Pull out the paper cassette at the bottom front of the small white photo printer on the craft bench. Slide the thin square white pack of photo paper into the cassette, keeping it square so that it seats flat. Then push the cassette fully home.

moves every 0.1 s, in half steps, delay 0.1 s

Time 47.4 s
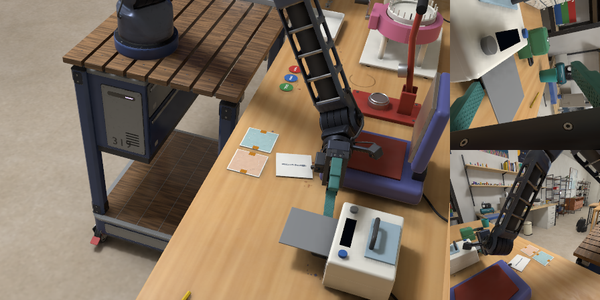C540 R562712462480524405492403477110e515598565

R489512457502500500500
R489512461504500500500
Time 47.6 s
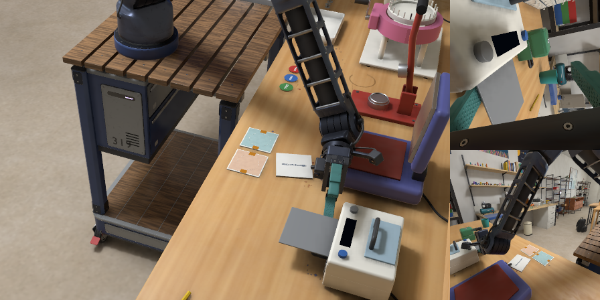C540 R561714457479524405492403477110e515600563

R490512465506500497500
R492512469510500497500
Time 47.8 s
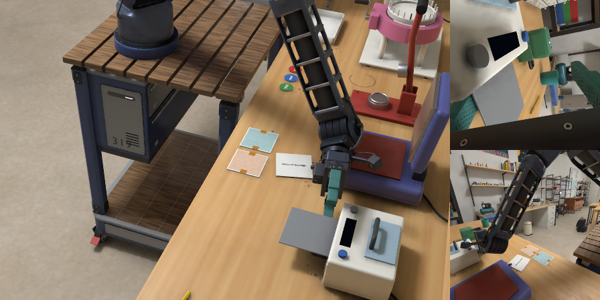C540 R560715454479525405492403476110e514601561

R492512471509500495500
R494510481510500497500
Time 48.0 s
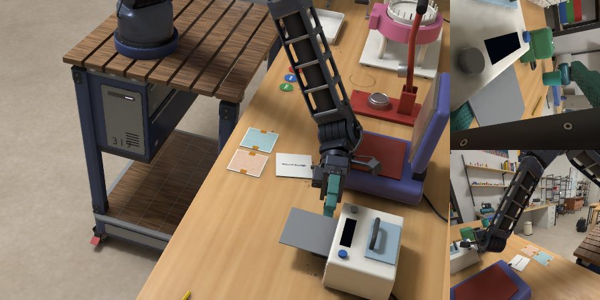C540 R560715451480527406491404474110e513602560

R491506489
R490502499
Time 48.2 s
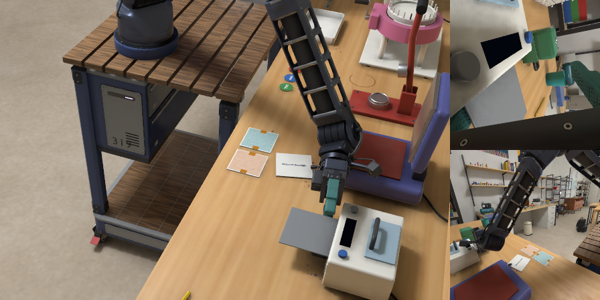C540 R559716450480530407490405472110e512602559

R484500504
R473500509
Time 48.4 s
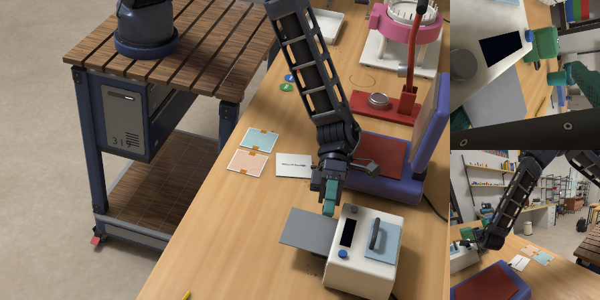C540 R558716450480531407490405471110e511602559

R460500515
R448500519
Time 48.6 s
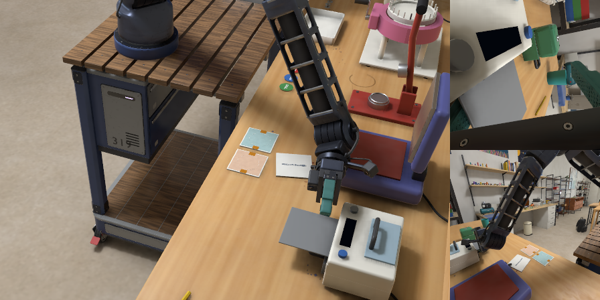C540 R556717450480531407489405471110e511601559

R440498522
R437500524
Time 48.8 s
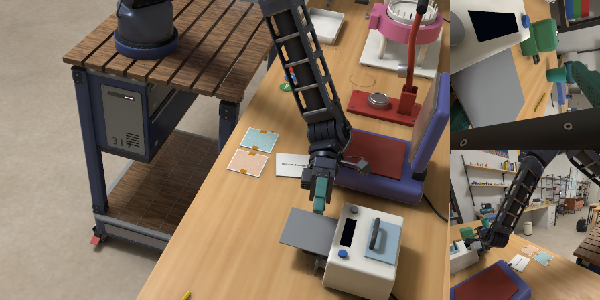C540 R553716452480531407489405471110e509600559

R435500524
R440500522
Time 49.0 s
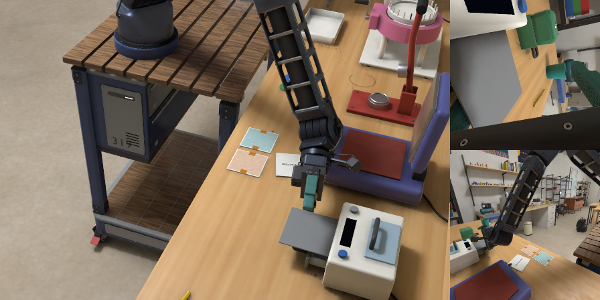C540 R548716453480531407489405471110e507598560

R448500519
R460500515
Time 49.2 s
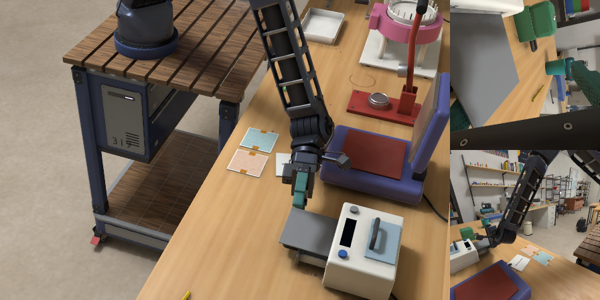C540 R543716455480531407489405471110e505595560

R469500512
R481500506
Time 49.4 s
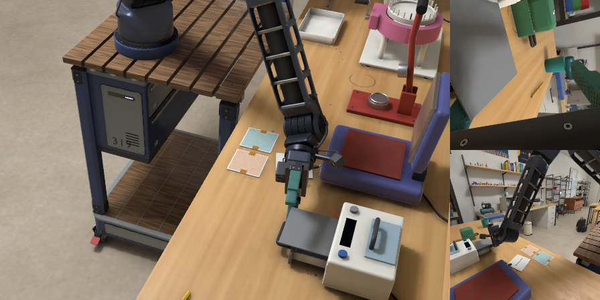C540 R540716456480531407489405471110e503594560

hold
hold
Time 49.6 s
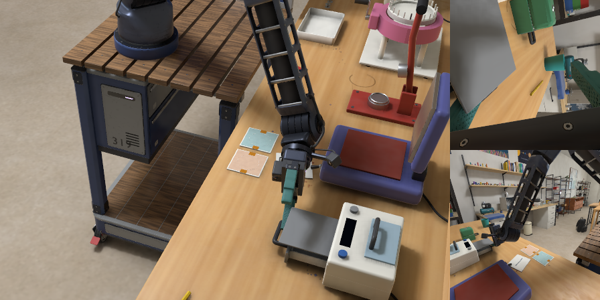C540 R539716457480531407489405471110e503593560

R496500500
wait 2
R503494508489498505500
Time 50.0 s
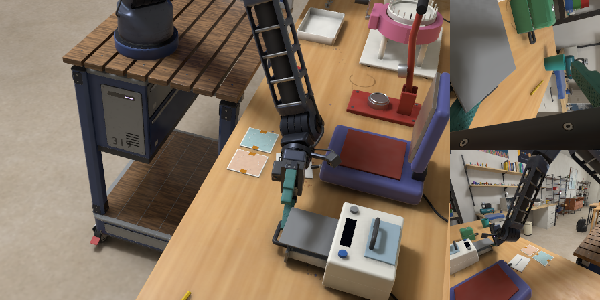C540 R538716457480531407489405471110e503593560

R510488515477496509500
R509484527473492509500
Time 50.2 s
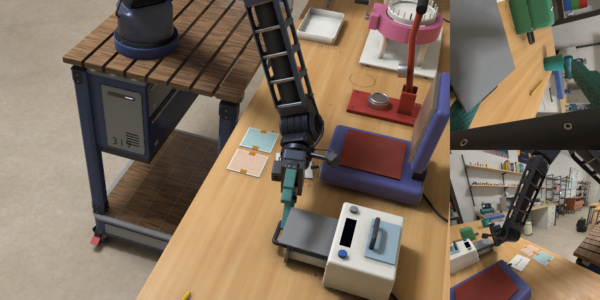C540 R539716457480528406490404473110e503593560

R504482536481490506500
R489482538494490501500
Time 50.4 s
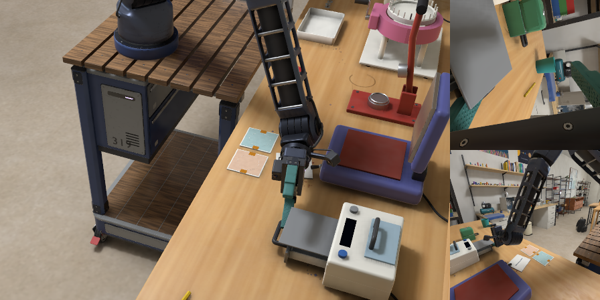C540 R539715459482520404493402481110e505595561

R469484538508492497500
R457488542523492493500
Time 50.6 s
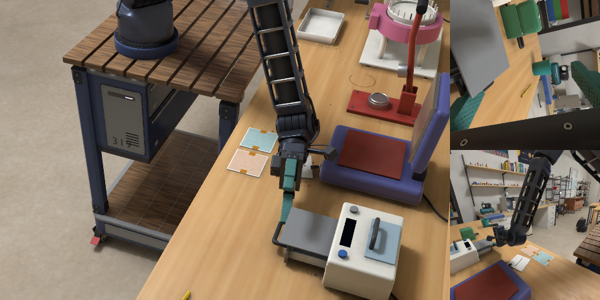C540 R538714462484519403493402482110e506594562

R456492550535492490500
R463496559545492488500
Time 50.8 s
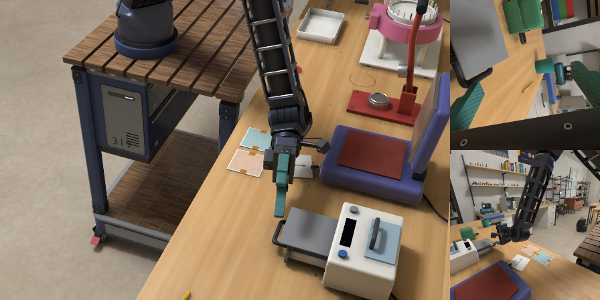C540 R535713465487525404492403476110e502589564

R468500565549492488500
R478504569551492490500
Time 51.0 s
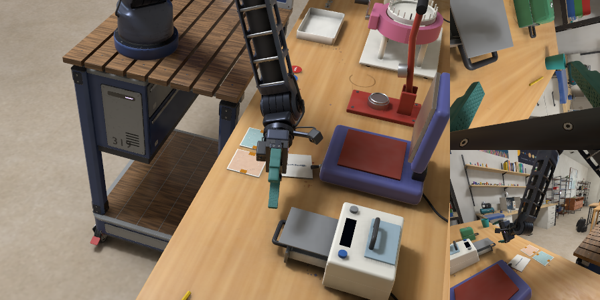C540 R532713470489536407490407465110e496583567

R485506570551492490500e448434553
R493510571553494491500
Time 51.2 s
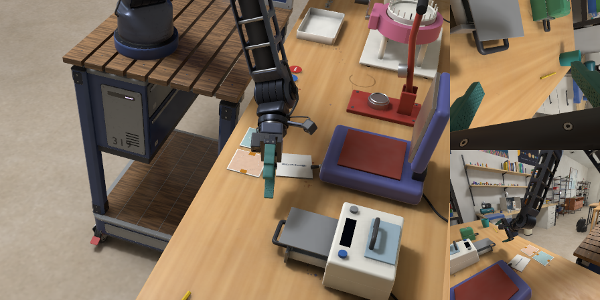C540 R530713475493549413488413452110e491577570

R497512573554494493500
R503514574554494495500
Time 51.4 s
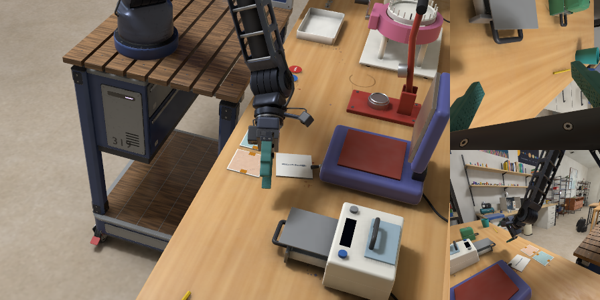C540 R529714481495561421488421440110e487572574

R507516576554494495500
R513518575552494496500
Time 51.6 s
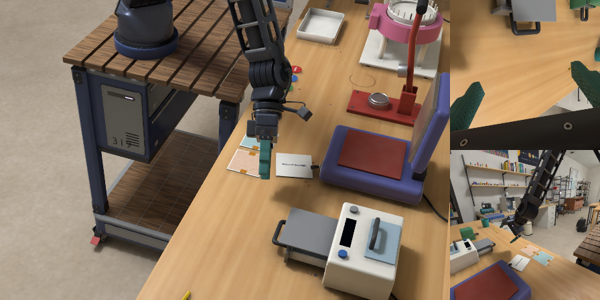C540 R529715486497571430488430429110e485569578

R518520576552494496500
R522520578552494497500
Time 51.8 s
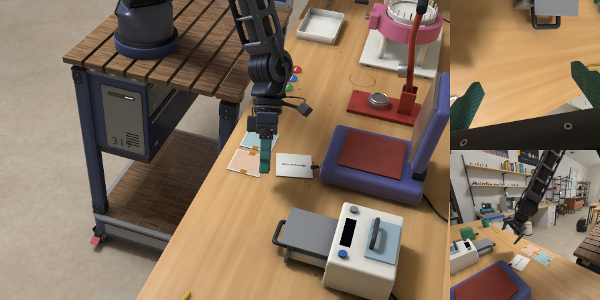C540 R530716492498581441488441420110e484567580

R524524580554494497500
R526526581554494499500
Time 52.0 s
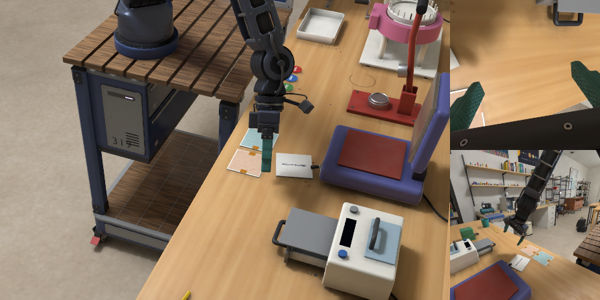C540 R531718498499588452489452413110e481566581

R529528585554494499500
R531528589554494499500
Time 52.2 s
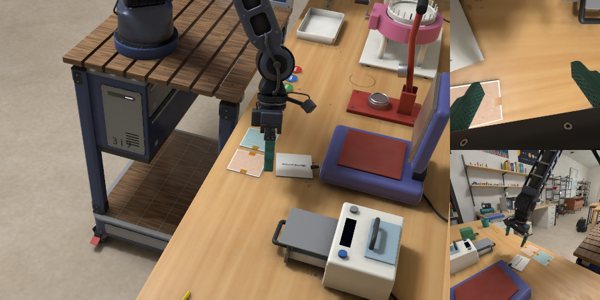C540 R533720504500594465491465407110e475566577

R532526591554494499500
R530524581548494500500
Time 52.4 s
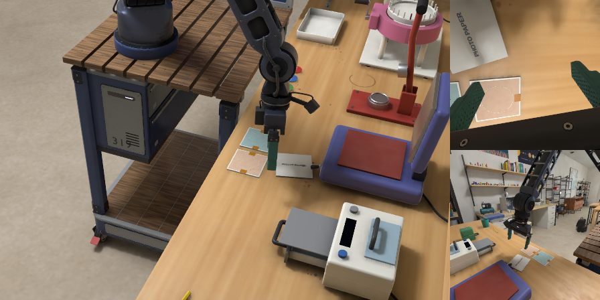C540 R535722511500598478492478403110e470569572

R525518569540496501500e454544439
R516512546528496500500e470534455
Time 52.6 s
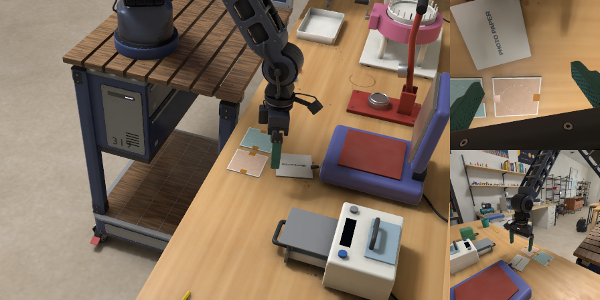C540 R538724518500600491494491401110e465572566

R509506525e480520472
Re490510487
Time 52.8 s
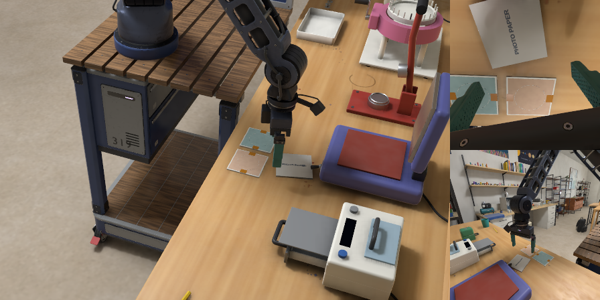C540 R539725521500600498495498400110e462575562

hold
hold
